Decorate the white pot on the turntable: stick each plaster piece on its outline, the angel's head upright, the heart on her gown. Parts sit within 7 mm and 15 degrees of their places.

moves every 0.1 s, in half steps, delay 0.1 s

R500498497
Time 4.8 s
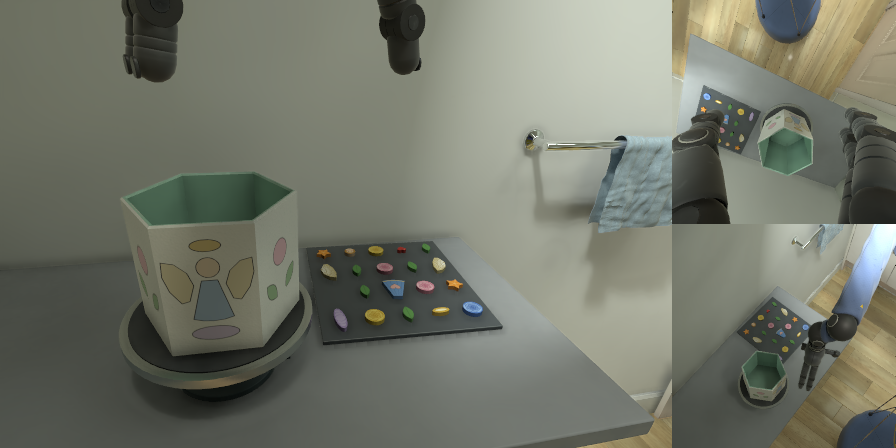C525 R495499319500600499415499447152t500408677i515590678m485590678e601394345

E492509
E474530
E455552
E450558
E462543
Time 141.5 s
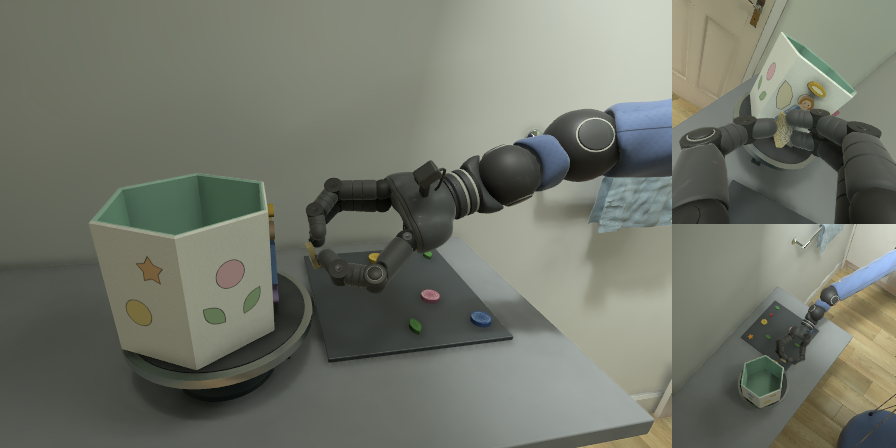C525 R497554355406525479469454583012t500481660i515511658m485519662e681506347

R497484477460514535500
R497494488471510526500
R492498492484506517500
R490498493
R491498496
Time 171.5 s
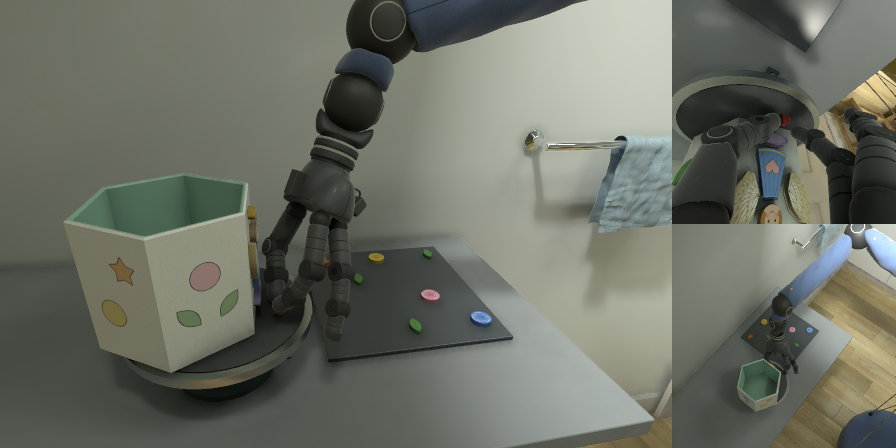C525 R486573356467586461562488422049t500484676i515590678m485521678e617457380

hold
hold
Rm500495498
hold
Rm500495498
Rt500498500m500495498
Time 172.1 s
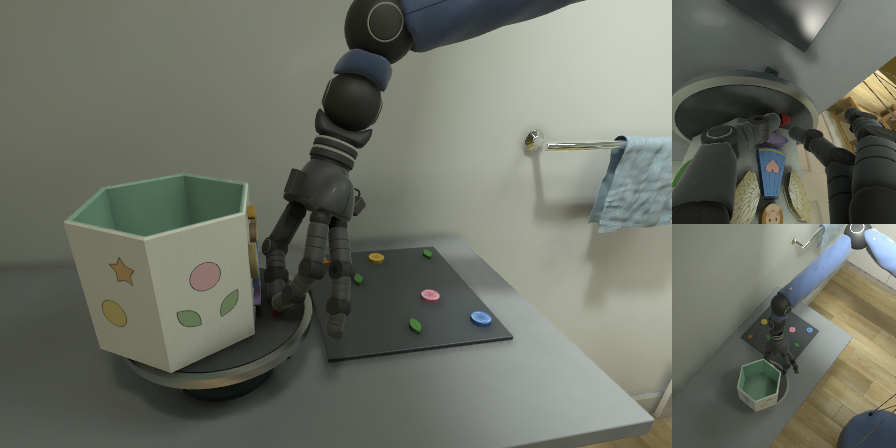C525 R487572356468586460562487423047t500483676i515590678m485517676e616457380

Rm500495498
Rm500495498
Rt500498501m500495498
Rm500495498
Rm500495498
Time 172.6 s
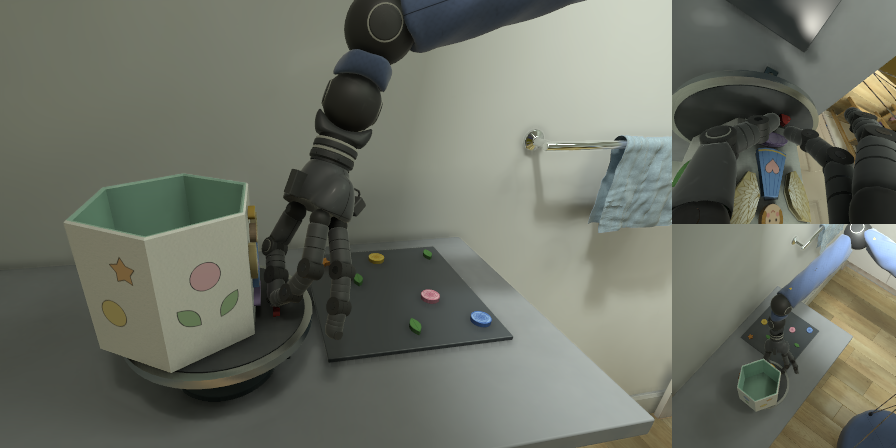C525 R487573356468586459562487423044t500483676i515590678m485510674e616457380

Rm500495498
Rt500497500m500495498
Rm500496498
Rm500496498
Rt500498501m500496498
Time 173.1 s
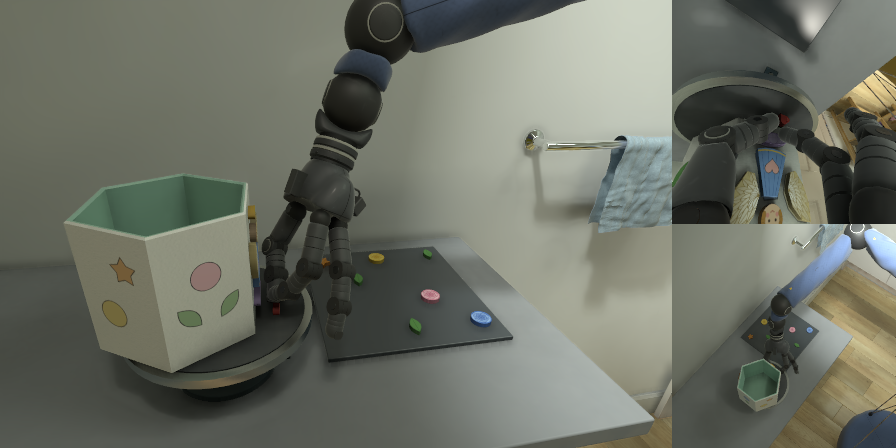C525 R487573356468586459562487423042t500482676i515590678m485503671e616457380

Rm500496498
Rm500497499
Rm500497499
Rt500497500m500500501
Rm500505503
hold
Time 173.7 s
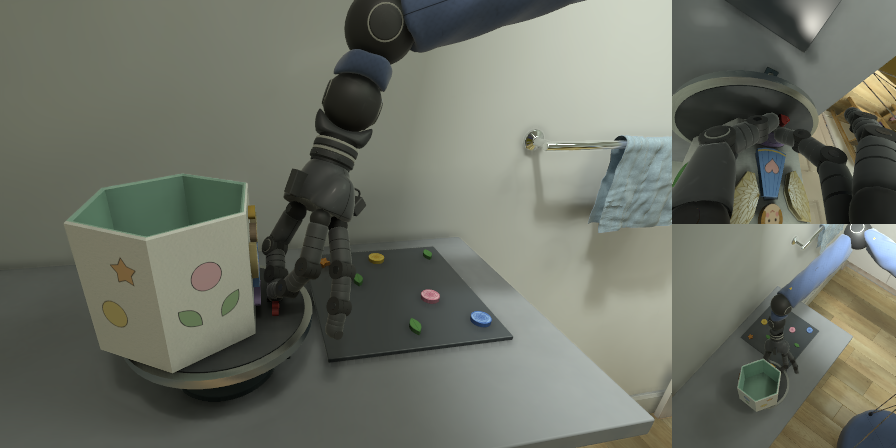C525 R487573356468586460562487423040t500482676i515590678m485498669e616457380

Rt500498501m500505503
Rt500498501m500505502
Rm500505502
Rm500505502
Rt500498500m500505502
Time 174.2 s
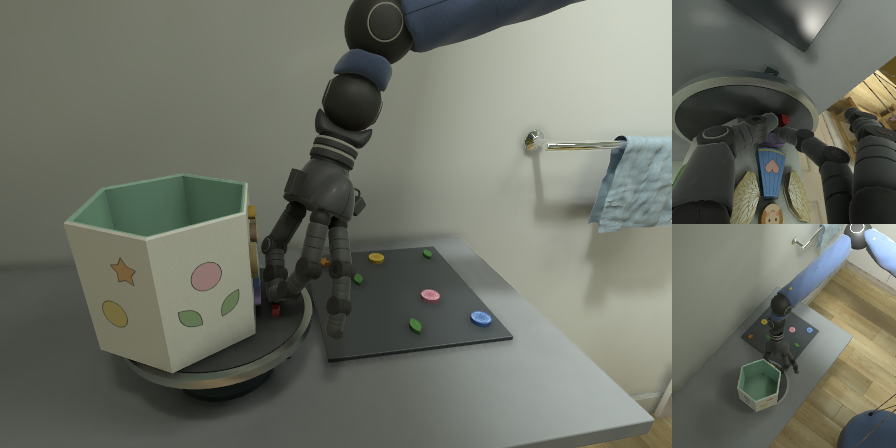C525 R487572356468586459562487423044t500480676i515590678m485504671e616457380

hold
Rm500505502
Rt500498500
Rm500505502
hold
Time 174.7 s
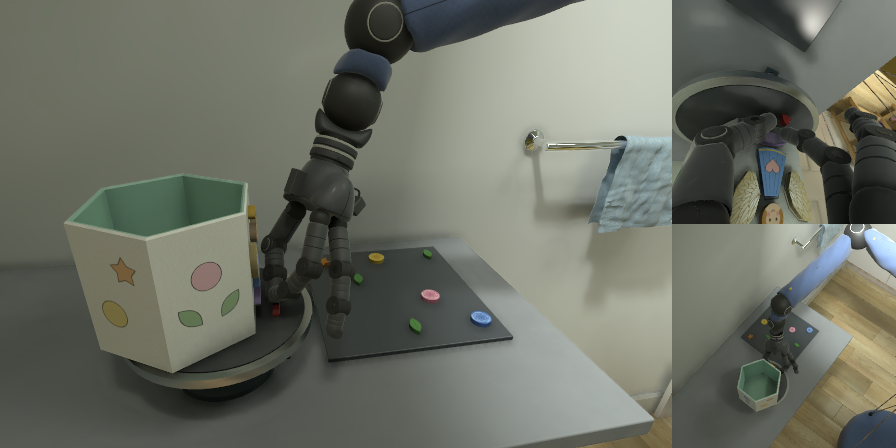C525 R486572356468586460562487423046t500479676i515590678m485505672e616457380

hold
Rm500505502
hold
hold
Rm500505502
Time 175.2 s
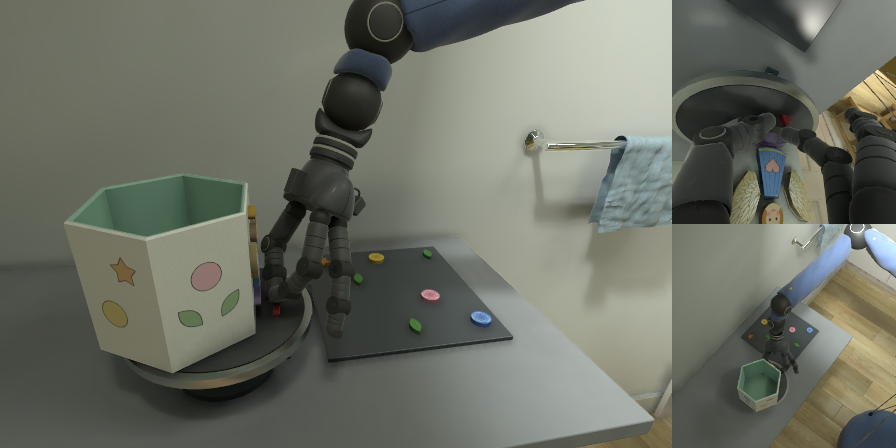C525 R486572356468585459562487423048t500477676i515590678m485506671e616457380

hold
hold
Rm500505502
hold
R500496496m500506503
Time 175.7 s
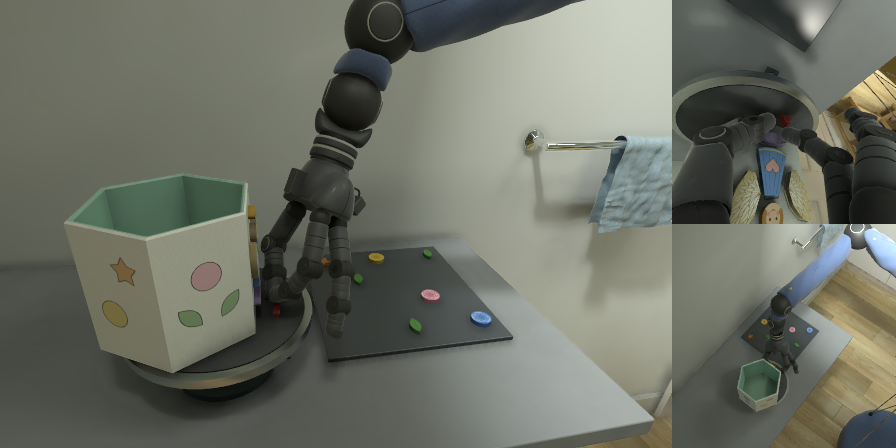C525 R486572356468585459562487423049t500477676i515590678m485507671e616457380

R500488496
R500484496m500506502
Rm500506502
Rm500503502
hold
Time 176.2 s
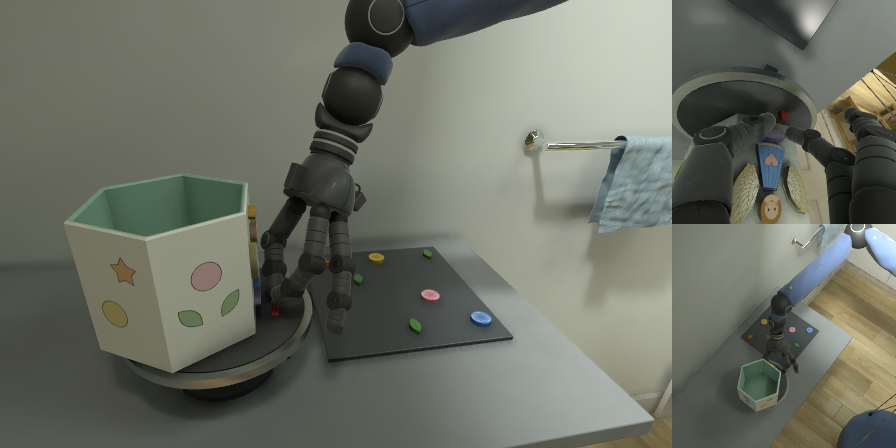C525 R487570356468586459562487423052t500477676i515590678m485514674e617456380

hold
Rm500501501
hold
Rm500501501
Rm500501501
Rm500501501
Rm500501501
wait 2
R500500496504504502500e506498501
R500502496506510501500
R501504494506514501500
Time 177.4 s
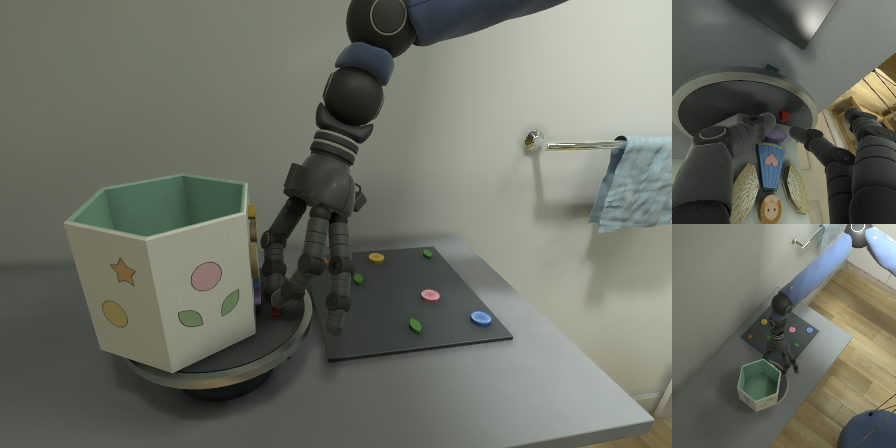C525 R487571356467586461561488421054t500477676i515590678m485518678e617456380

R499504493506514501500
R501506494506510501500
R498504495504506500500
R497500497502504501500
hold
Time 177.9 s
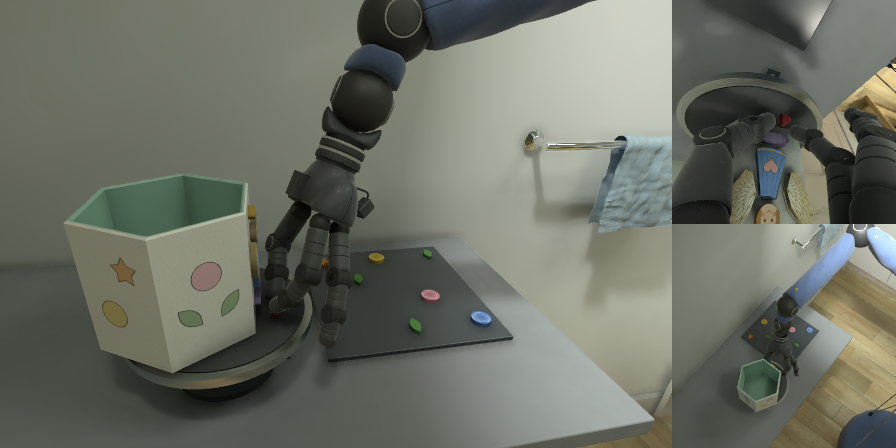C525 R486573356463588469553492416054t500477676i515590678m485518678e620457380

hold
hold
Rt500502501m500498500
hold
Rt500502501m500498500
Rt500502501m500498500
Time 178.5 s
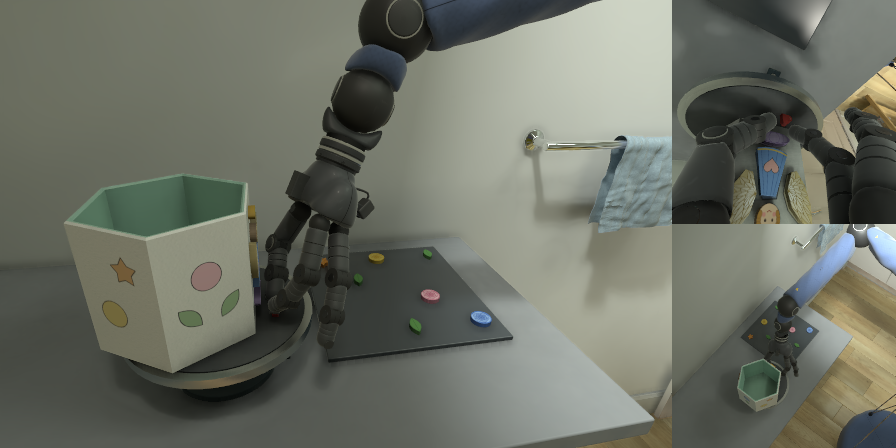C525 R486572356463587469553492415051t500479677i515590678m485516678e621457380

Rt500503501m500498501
Rm500498500
Rt500503500m500497500
R500500496t500504500
Rt500505499
Rt500507498
Rt500508497
Rt500506497
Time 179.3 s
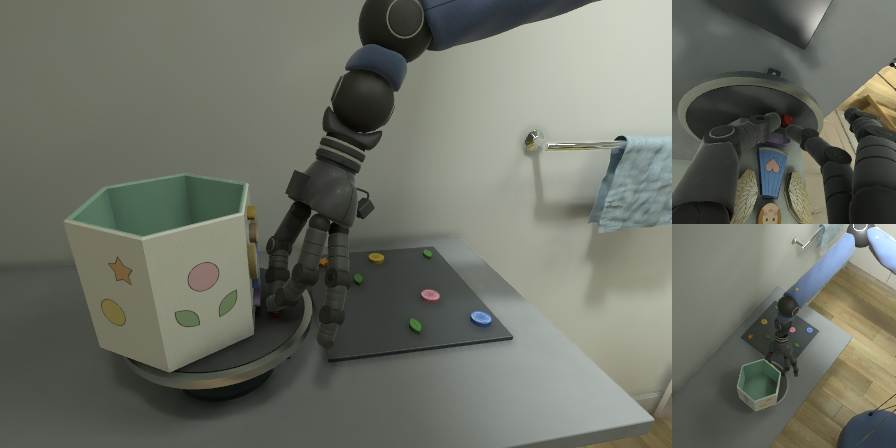C525 R486572356463587469553492415044t500485677i515590678m485513678e621458380

Rt500500499
Rt500497501
Rt500496502
hold
hold
R499498497504500500500
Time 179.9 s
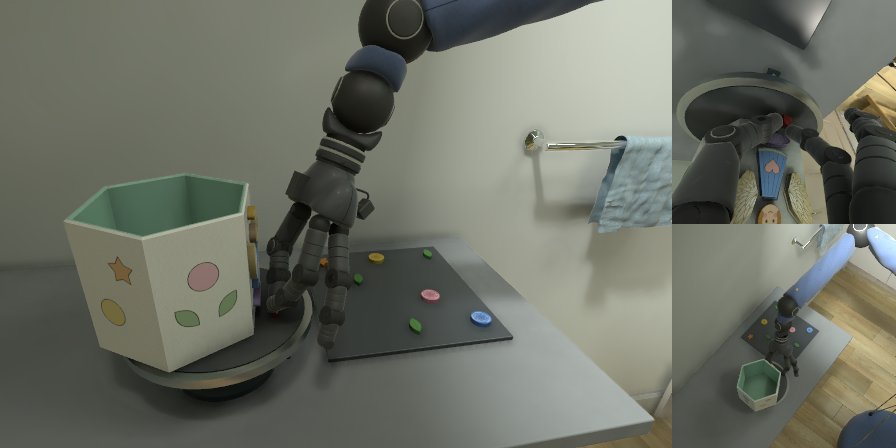C525 R486573356463587469553492415042t500487677i515590678m485513678e621458380

R500498496509500500500
R500496496509500500500t500499500
hold
hold
hold
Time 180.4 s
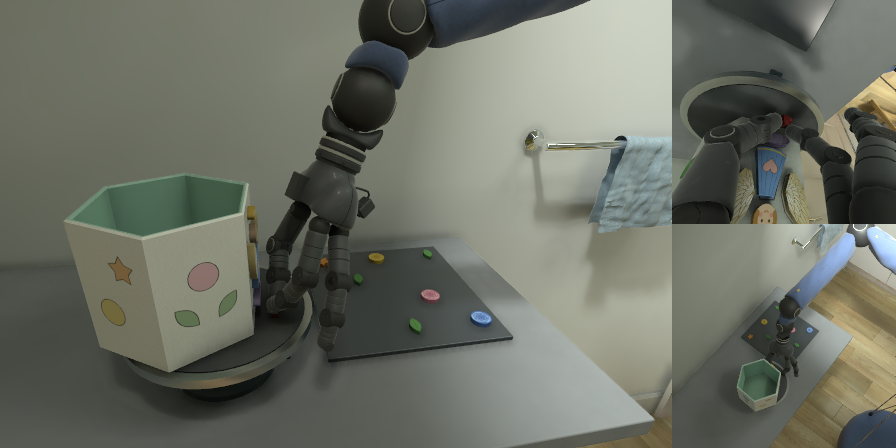C525 R486573355463589473553496415043t500486677i515590678m485513678e620457380

Rt500506498m500495498
hold
Rm500495498
Rt500503499m500495498
Rt500503500m500495498
Rm500495498
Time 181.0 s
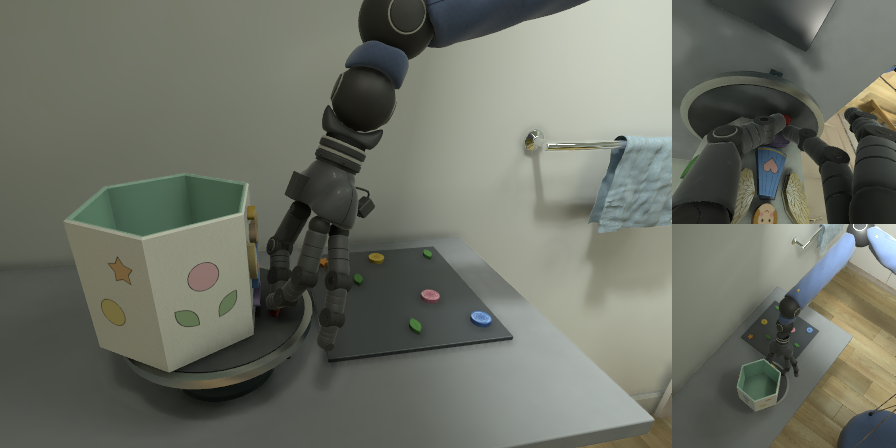C525 R486572355463589473553496415036t500491675i515590678m485509677e620457380

Rm500495498
hold
Rt500501499
Rt500500499
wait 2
Rm500499499
R499496497t500501500m500498499
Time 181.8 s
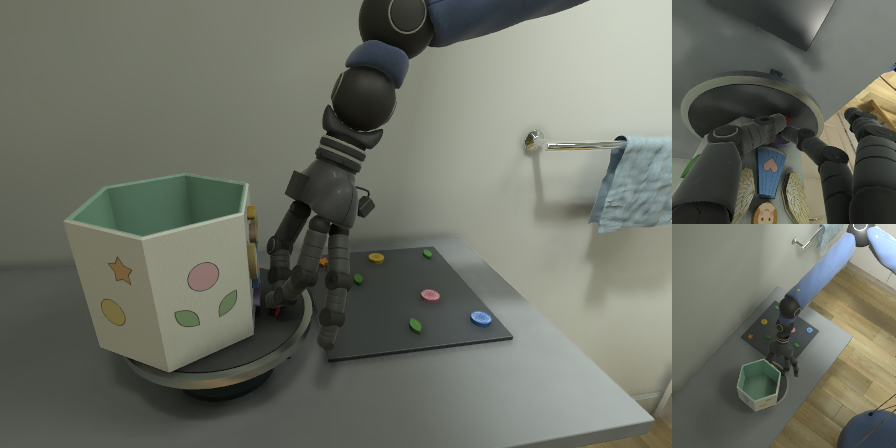C525 R486572355463589473553496415034t500491675i515590678m485507676e620457380

R499494497
R499492497m500497498
R500490496m500497498
R500490496m500499499
R499490497
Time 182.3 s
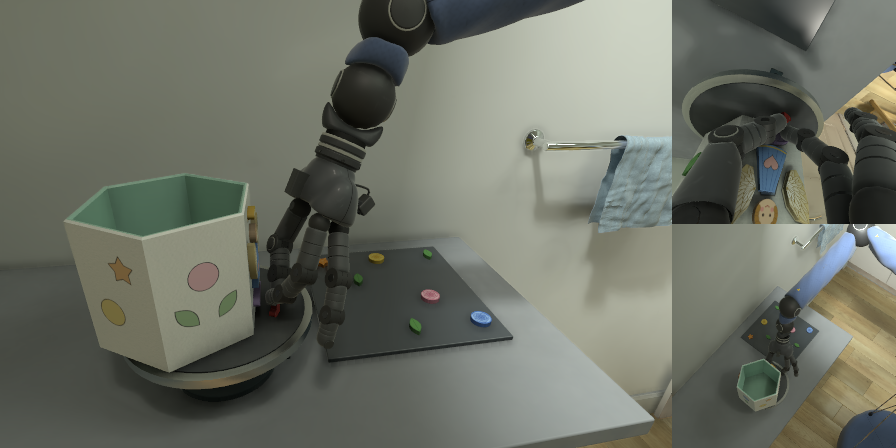C525 R486571355463589473553496415034t500492675i515590678m485506675e621456380

Rm500500501
R501494498
hold
hold
Rm500499499
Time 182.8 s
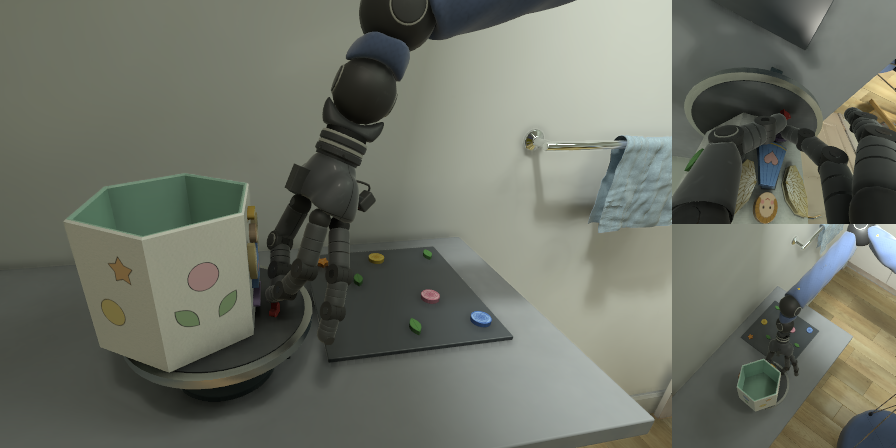C525 R486570356463589473553496415034t500492675i515590678m485506675e621455380

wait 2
Rt500497500m500502500
Rm500504502
Rt500497500m500505502
Rt500496500m500505502
Rt500496500m500504501
Rt500496501m500504501
Rt500495501m500504501
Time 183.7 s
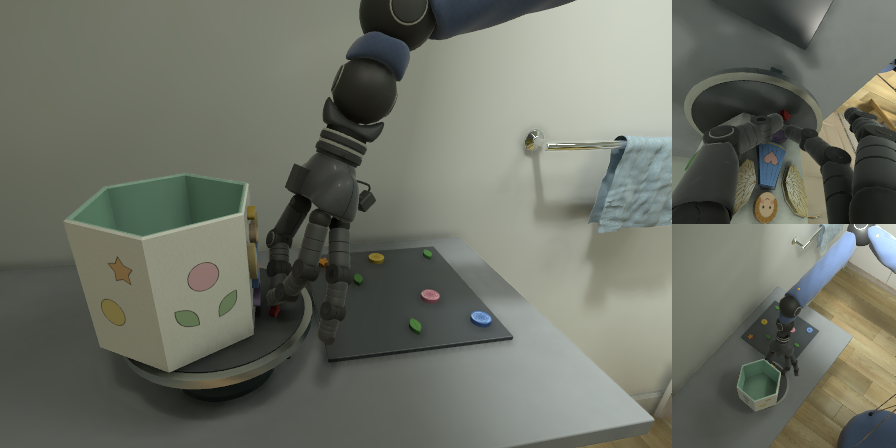C525 R486570356463589473553496415042t500487675i515590678m485512678e621456380

Rt500495501m500504501
Rt500495501m500504501
Rt500496501m500504501
hold
Rm500503500
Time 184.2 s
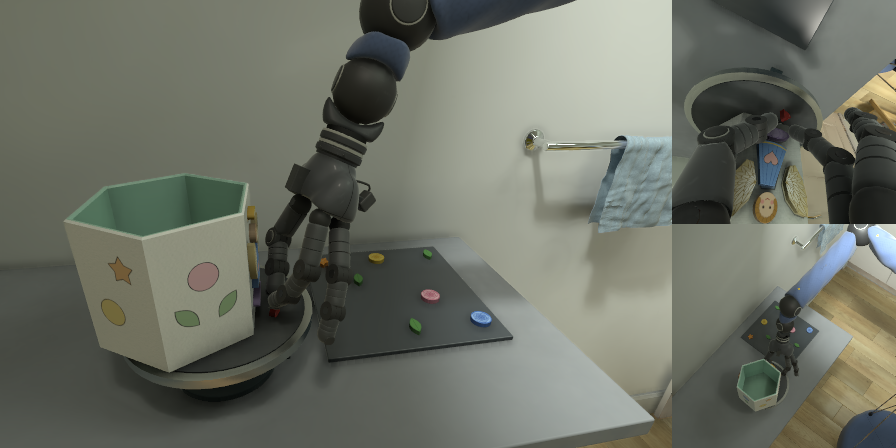C525 R486570356463589473553496415052t500479677i515590678m485518679e621456380

Rt500499500i500502499
Ri500495502m500503500
Rm500504501
Ri500494502m500504501
Ri500494502m500504501
Ri500494502m500503500
Ri500494502m500503500
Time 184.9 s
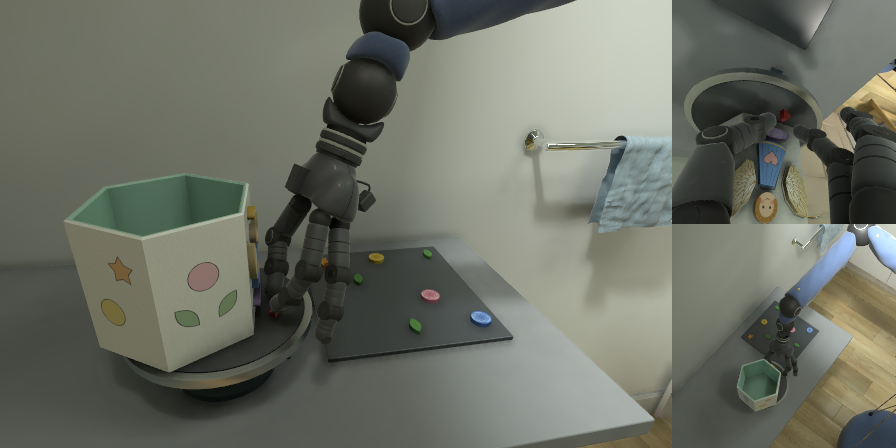C525 R486570356463589473553496415054t500478677i515584680m485524680e621456380

Ri500494502m500503500
Ri500494502m500503500
Ri500494502m500503500
Ri500494501m500504500
Ri500494501m500504500
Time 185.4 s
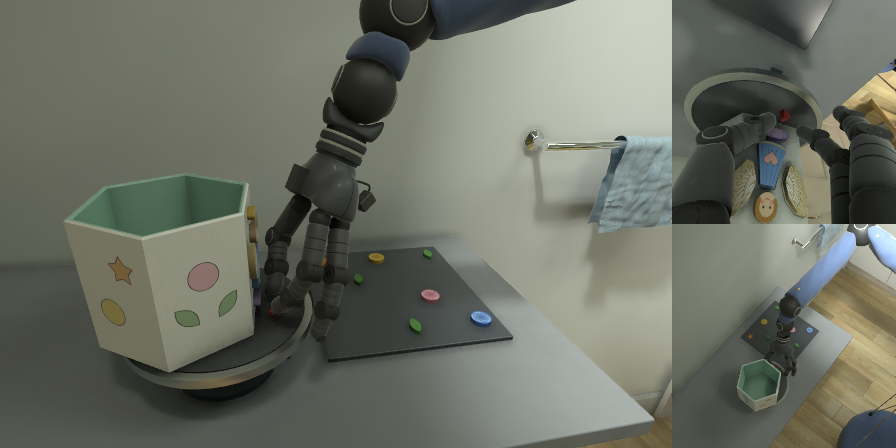C525 R486570356463589473553496415051t500478677i515575683m485529680e621456380

Ri500494501m500504500
Ri500490502m500507500
R495494496498506495500i500490502m500507500
R493492495496514489500i500490501m500507500
R492492494495518487500i500490501m500507500
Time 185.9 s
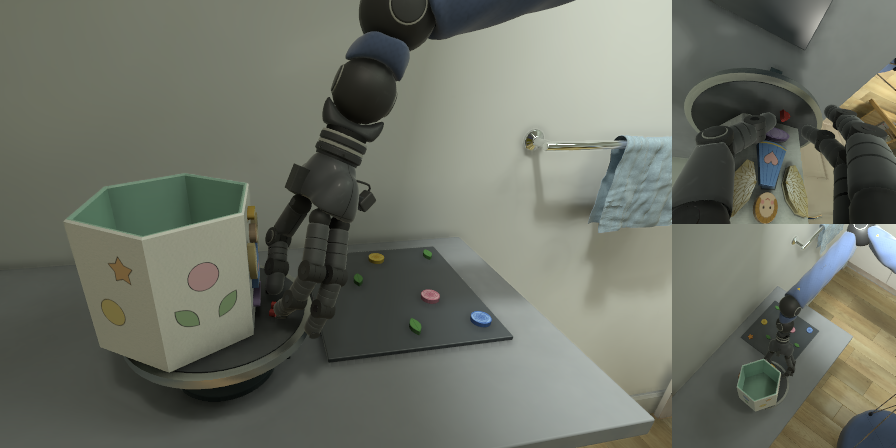C525 R486570355464589473551495414049t500478677i515564685m485537680e620455380

R492492494493518486500i500490501m500507500
R493492495494520484500i500490501m500507500
R495492496496520485500i500490500m500506499
R494494493496520485500i500490500m500506499
R495494496496518485500i500490500m500506499
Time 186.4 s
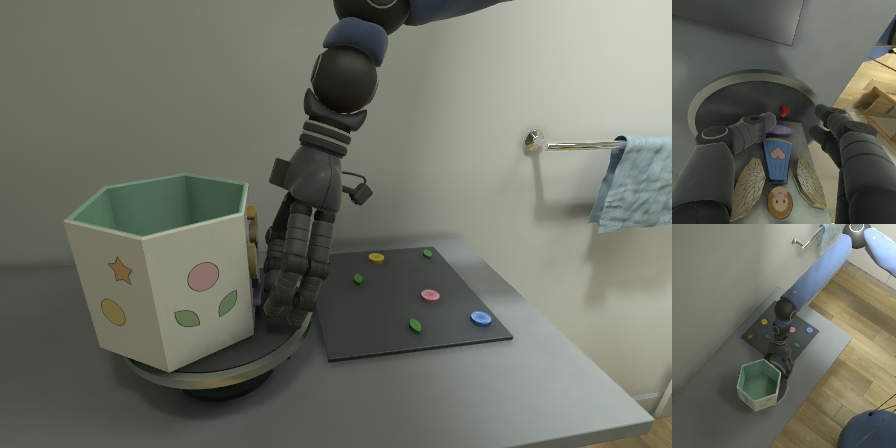C525 R485569355470592474535485407047t500478677i515549687m485547680e613454380

R493492495498518486500i500490499m500507499
R493492495499514488500m500507499
R495494496499508493500i500495499m500506499
Ri500496499
Ri500496499
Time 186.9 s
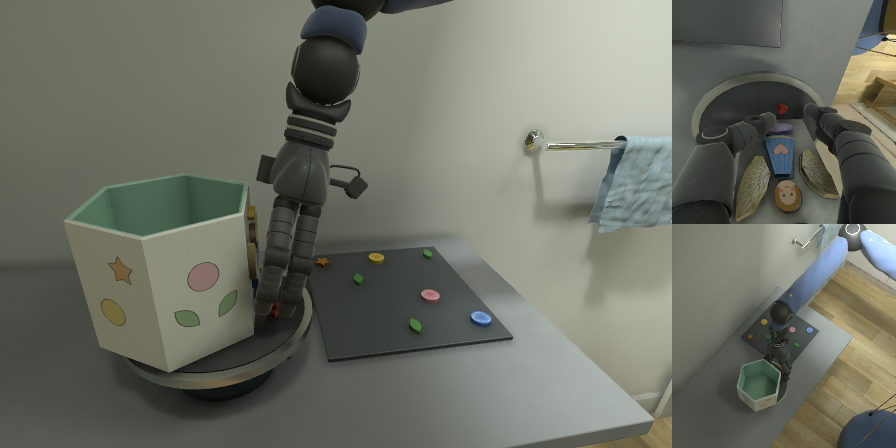C525 R484568354477594474520479404045t500478677i515536686m485556678e607453380

Rm500501500
Ri500497499
R498500495i500497499
R498504495i500497499
R497506497500502500500i500497499
R497506497
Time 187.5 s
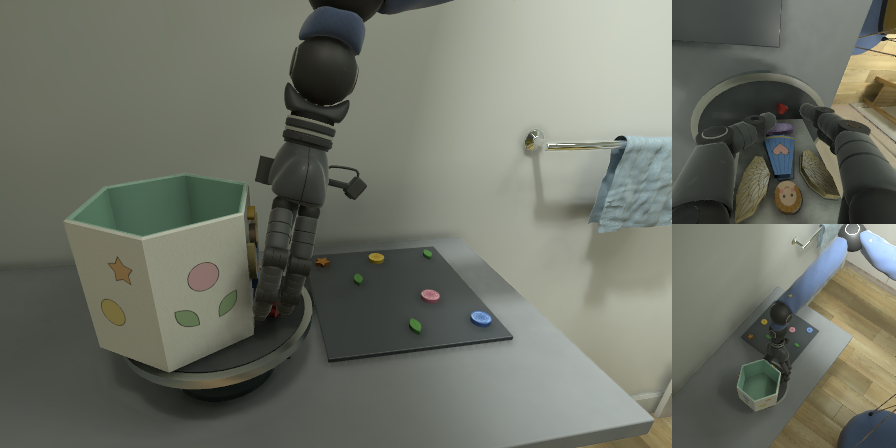C525 R483568354477594474520479404043t500478677i515530684m485558678e607454380

R497506497i500498499
R497506497i500498499e501502498
R497506497500502500500i500498499e498502499
R497506497i500498499
R500506496i500498499
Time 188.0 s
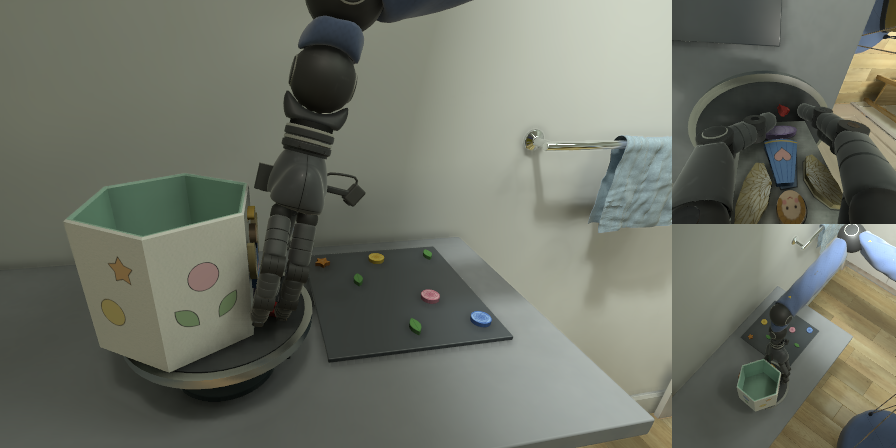C525 R483570354476594475518479404042t500478677i515527682m485558678e606454380

R499502497i500498499
R499502497i500498499
Ri500498499
Ri500498499
Ri500498499
Rt500499500i500498499
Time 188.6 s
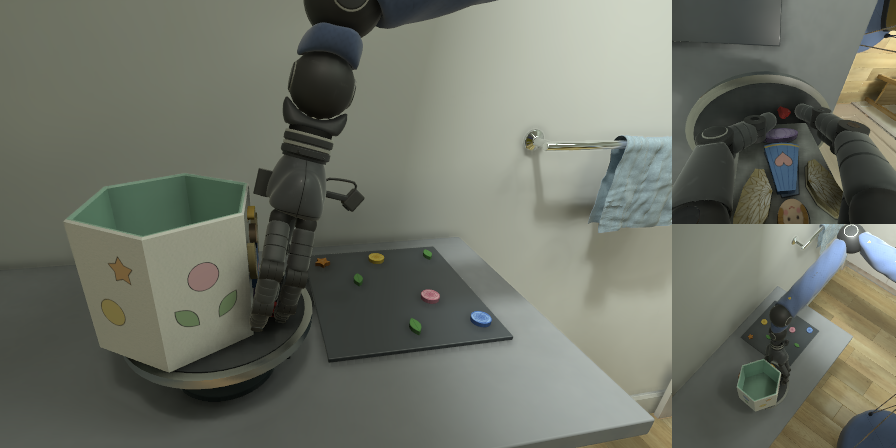C525 R483572354476594475518479404039t500478677i515523680m485558678e606455380

Ri500498499
Ri500492498
Rt500505501
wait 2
Rt500506500
Rt500507499
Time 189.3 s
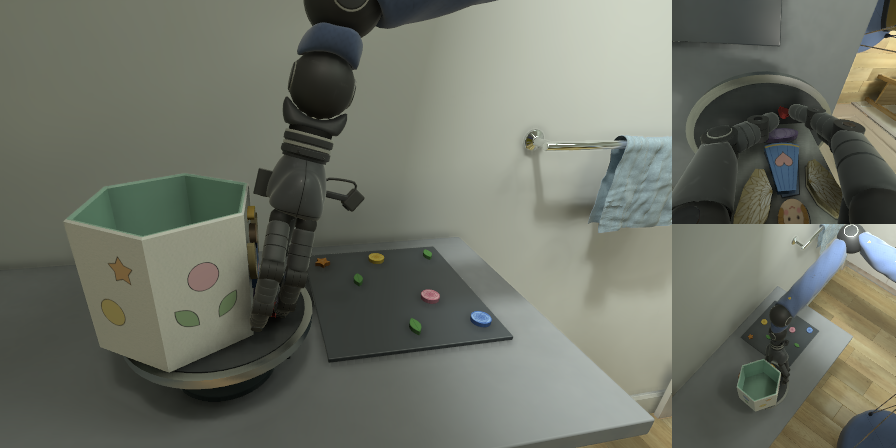C525 R483572354476594475518479404032t500482677i515515678m485558678e606455380

Rt500505499
Rt500499499
Rt500497500
Rt500496500
hold
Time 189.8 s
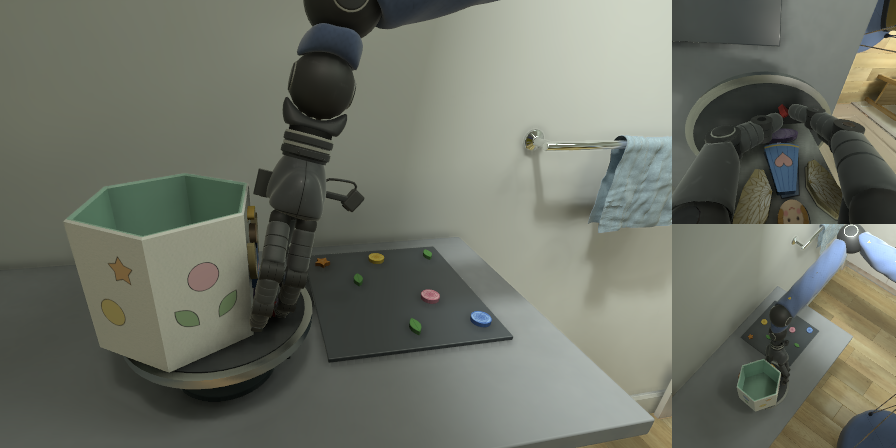C525 R483572354476594475518479404028t500486676i515515678m485558678e606455380

hold
R501500498502492501500
R502500496502486501500
R502500496500490500500
hold
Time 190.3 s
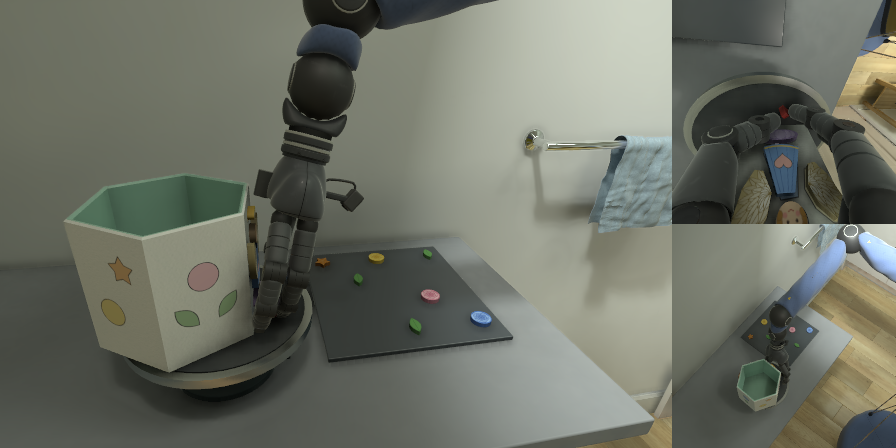C525 R483572354477594474523479405030t500484676i515515678m485558678e605455380

hold
Rt500502500i500499500
hold
Ri500499500
Rt500502500i500499500
Rt500502500i500499500
Ri500499500
Rt500502500i500499500
Rt500502500i500499500
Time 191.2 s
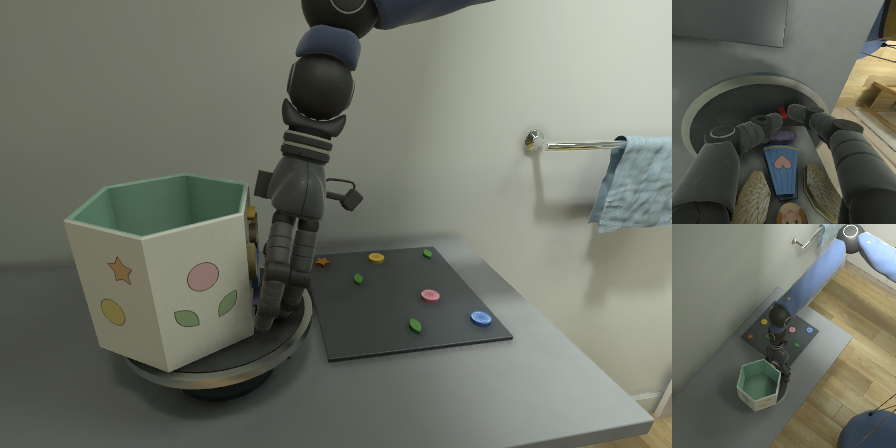C525 R483572354478594474524479405026t500487676i515514678m485558678e605455380

Rt500502500i500499500
hold
hold
R499496497
R501494498
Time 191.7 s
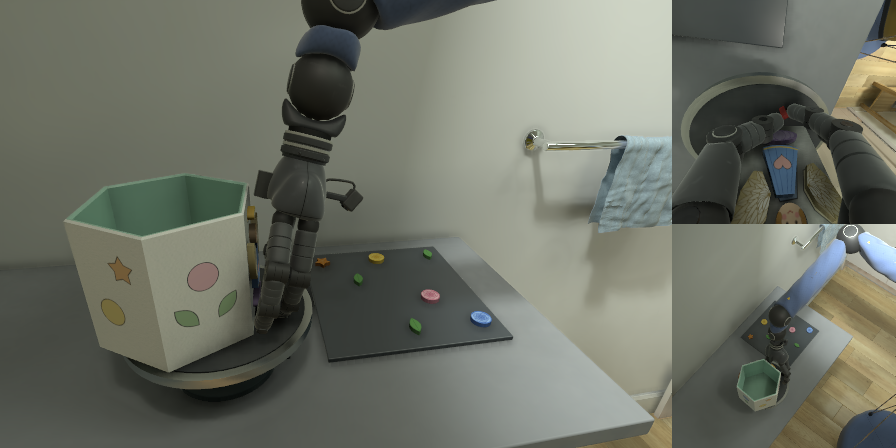C525 R483572354478594473524479405025t500488677i515513678m485558678e605455380

R505492498
R510490498t500499500
R512490499
R513492499
R513494499i500499500
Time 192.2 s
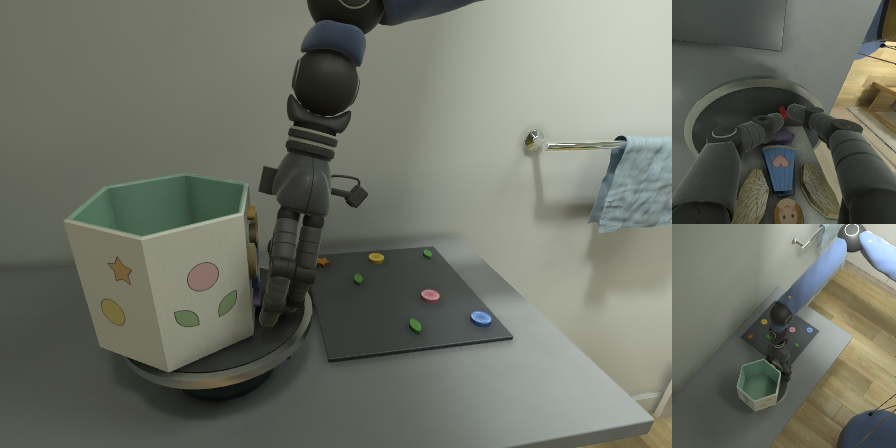C525 R485571354478594473524479405025t500488677i515513678m485558678e607454380

R513496499i500498500
R508496497t500501500
Ri500498500
Ri500498500
Rt500502499i500497499
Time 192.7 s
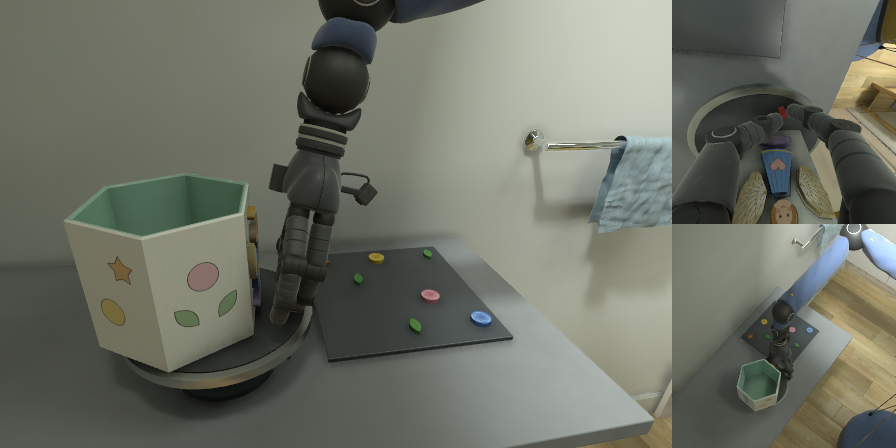C525 R488570354478594473524479405025t500487677i515512679m485558678e610454380

hold
Rt500503499
R500498500
R508496506i500497499
R517496512
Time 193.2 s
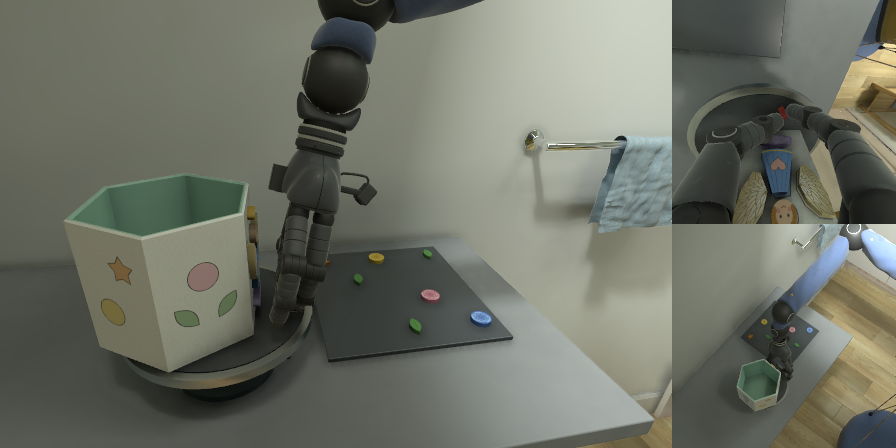C525 R487570354478594473524479405024t500488677i515512679m485558678e610454380

R528496521t500501500
R535496529
R542494538e537492501
R545496542e537490501
R547502543e538490499
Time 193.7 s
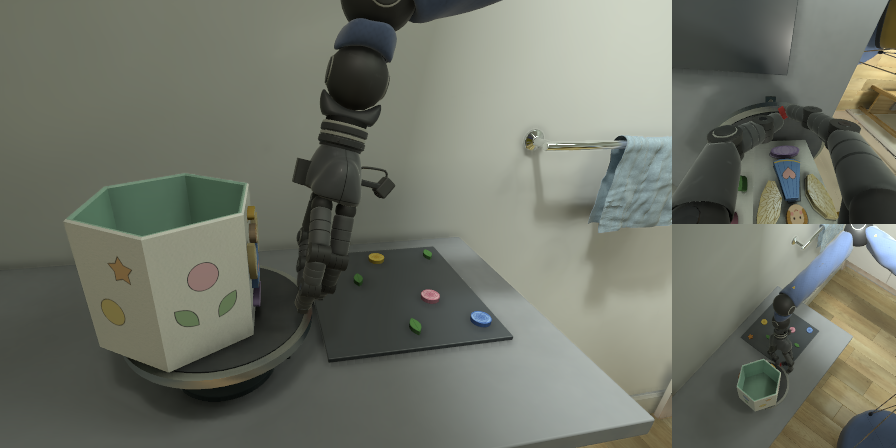C525 R495570361478594473524479405024t500488677i515512679m485558678e617452380

R548510541e538498497
R547518538
R543530536
R537536534
R535542531
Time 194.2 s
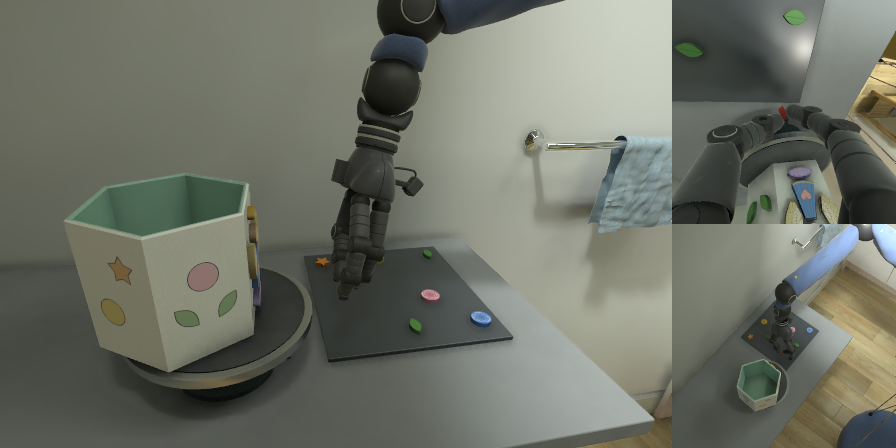C525 R507574373478594473524479405024t500488677i515512679m485558678e627452380

R532548527
R529550524
R524546519
R519542513
R512532507
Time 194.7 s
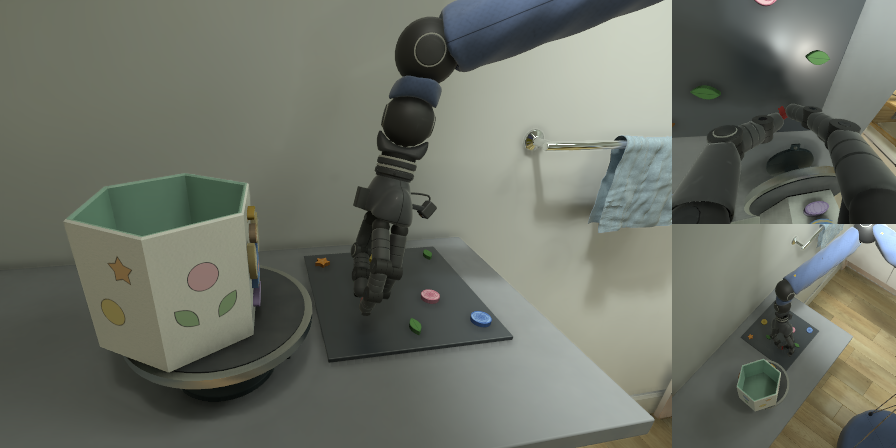C525 R516587380478594473524479405024t500488677i515512679m485558678e631458379

R505522502
R500512500
R498506499
R499502497t500499500i500499499
Rt500499500i500498499
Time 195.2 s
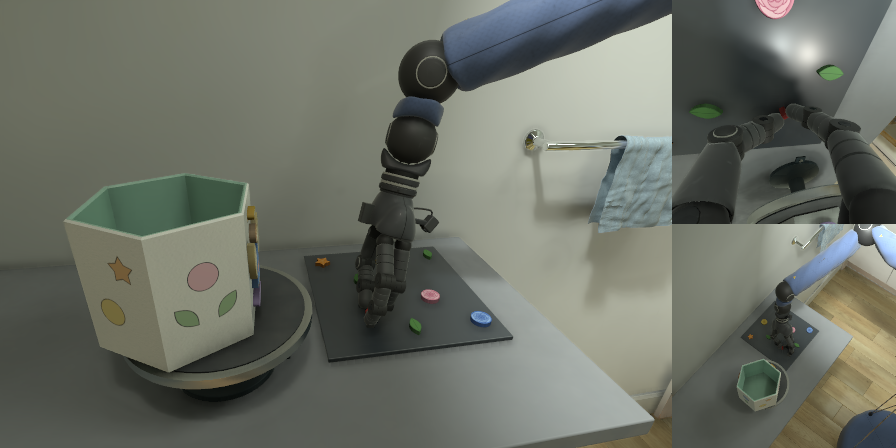C525 R517593382478594474524479405023t500489677i515512679m485558678e630461379

Ri500497499
hold
hold
R501500498
R498498499
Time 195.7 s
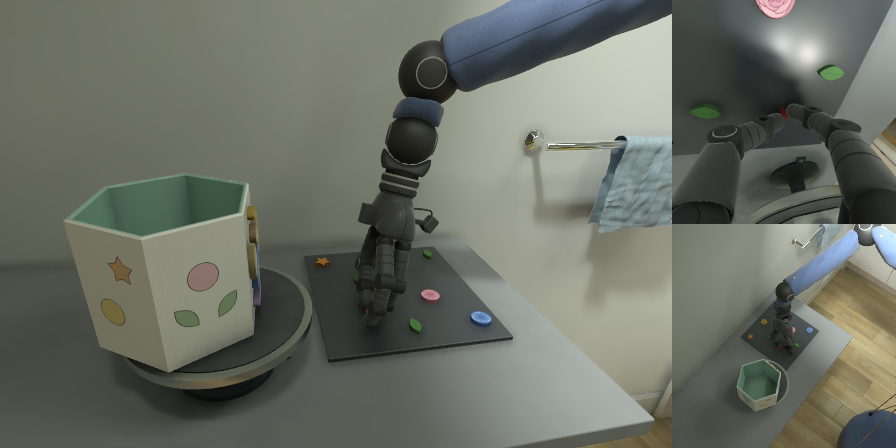C525 R517593382478594474524479405023t500489676i515512678m485558678e630461379

Rt500499500
R499498497
hold
hold
hold
Rt500498500
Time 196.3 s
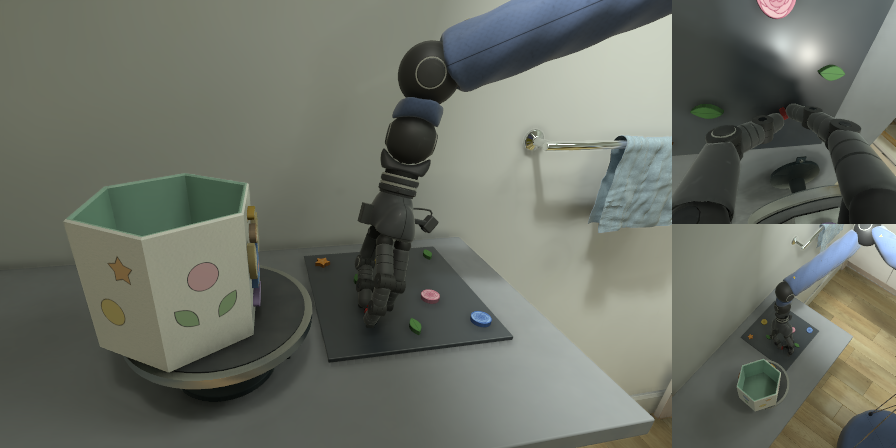C525 R517593382478594474524479405024t500489676i515512678m485558678e630462379

hold
hold
Rt500498500
hold
hold
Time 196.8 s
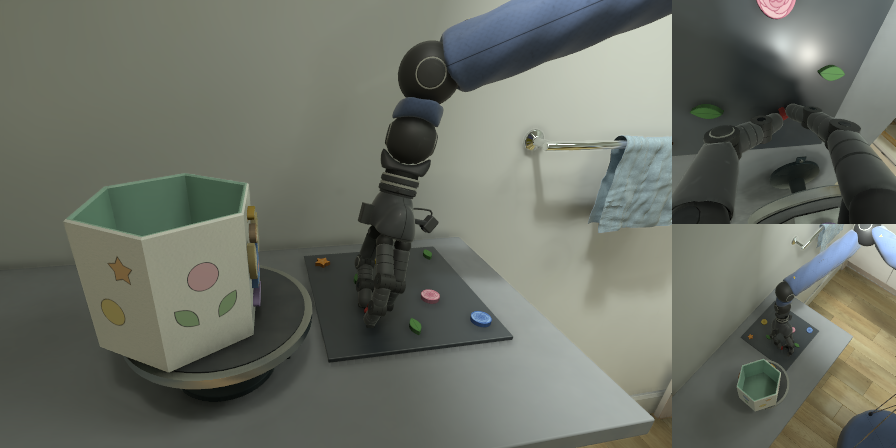C525 R517593382478594474524479405025t500487675i515511678m485558678e630462379

Rt500498500
hold
Rt500498500
Rt500497501
Rt500496501
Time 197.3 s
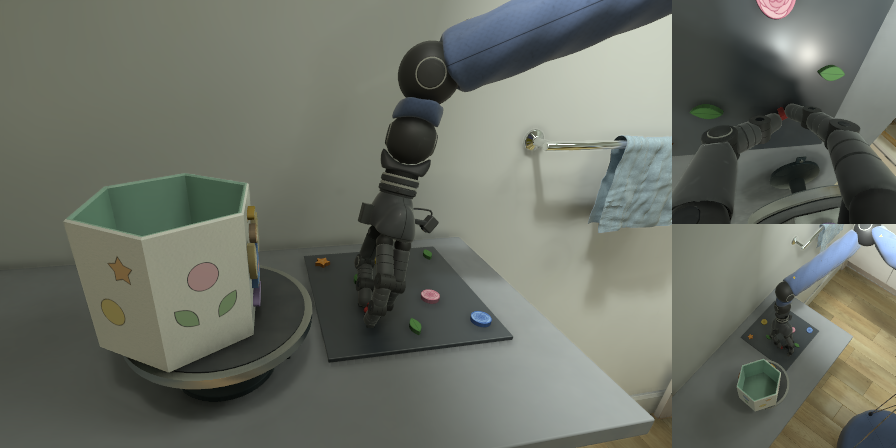C525 R517593382478594474524479405026t500486675i515510678m485558678e630462379

Rt500495502
Rt500494502
Rt500492503i500501500
R499498497t500492503
Rt500492503
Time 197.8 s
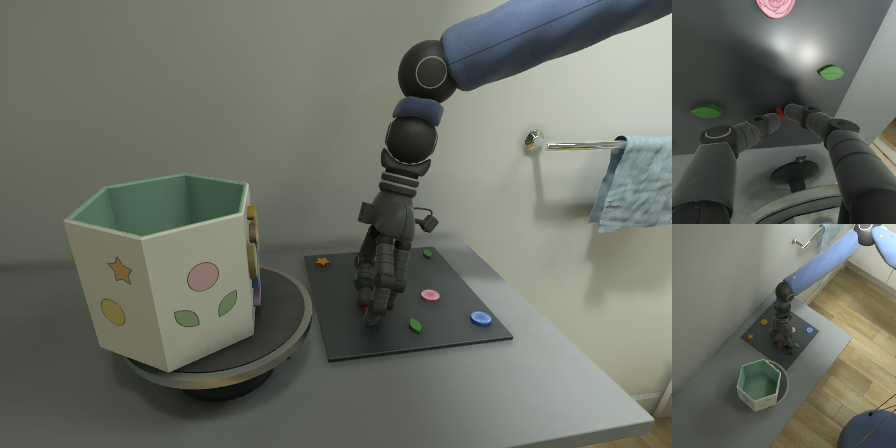C525 R517593382478594474524479405028t500483676i515510678m485558678e630461379

hold
Rt500494502
Rt500496501
Rt500494500
Rt500496499
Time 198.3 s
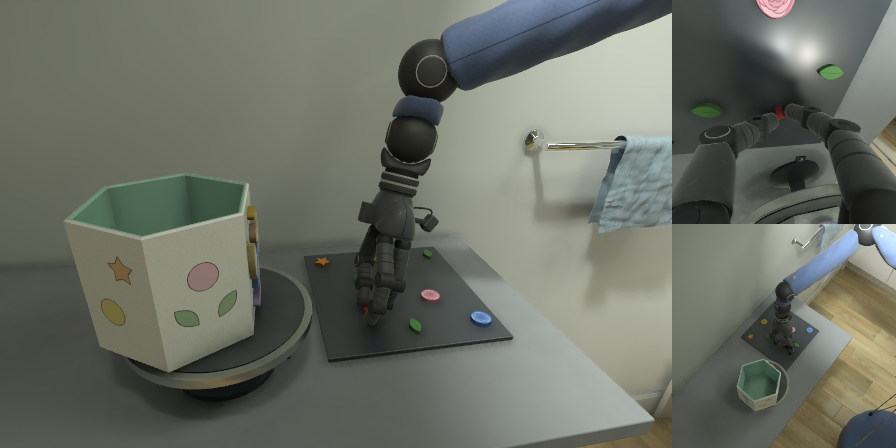C525 R517593382478594474524479405030t500482676i515511678m485558678e630461379

Rt500496499
Rt500494500
Rt500492501
Rt500489503
Rt500489503
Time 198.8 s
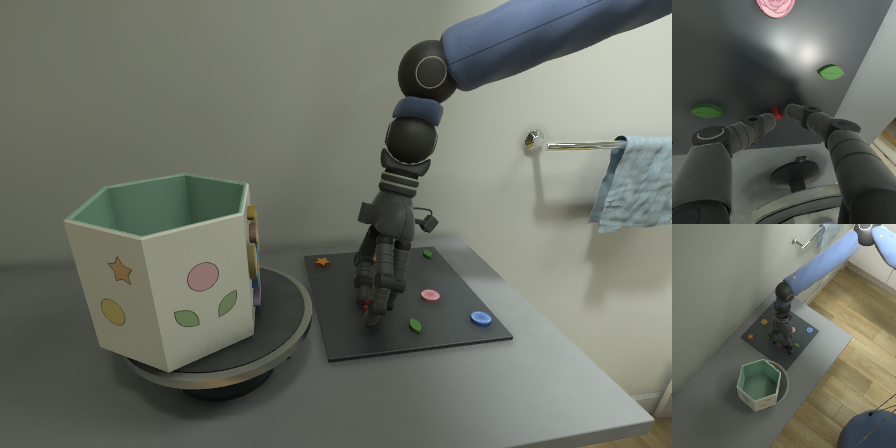C525 R517593382478594474524479405035t500477674i515511678m485558678e630461379

hold
hold
Rt500494502
Rt500496502
Rt500498502
Rt500500502
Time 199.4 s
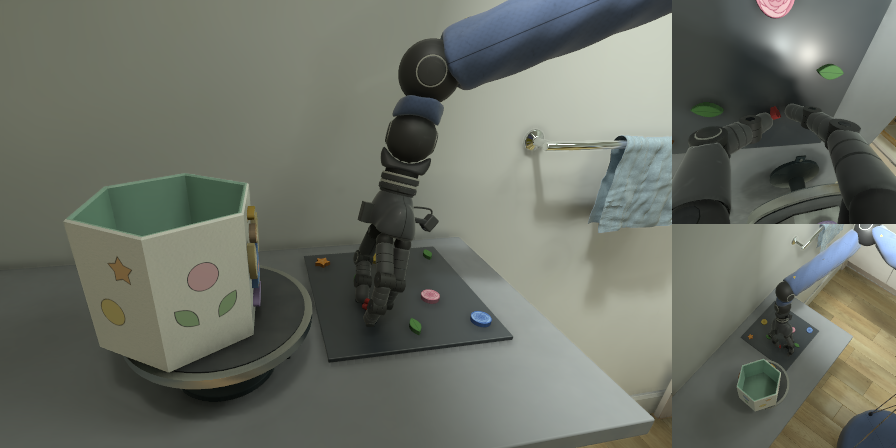C525 R517592382478594474524479405038t500474675i515511678m485558678e630461379

R501500498500498500500
R500502496504494495500t500498502e479490504
R500502496513490490500t500496502
R498502495520484485500t500494502
R500502496525478483500t500491502
